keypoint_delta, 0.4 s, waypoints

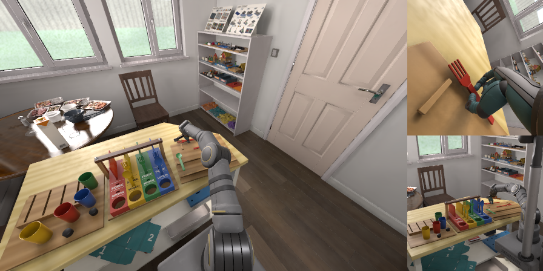R -104 647 730, 19 98 4, -32 2 95, 3, tips 15 29 90, 15 52 91, 5 38 54. Base. Head -33 39. Camera 661, 0 63 77, 100 0 0

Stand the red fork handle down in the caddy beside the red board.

R489464495497501504500501496t500501498i500497499m500500501 B500499500
